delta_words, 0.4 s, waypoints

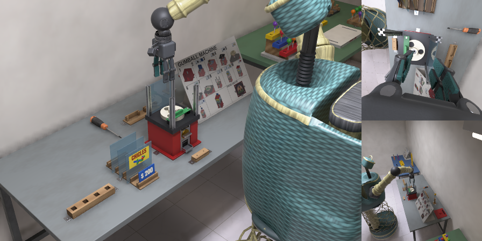R -68 864 1636, 0 100 2, -60 -1 80, 50. Base. Camera 1191, 0 55 83, 100 0 0

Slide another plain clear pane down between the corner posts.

R left 84 down 11 near 88 tipnear 1 ccw 4 B500500500
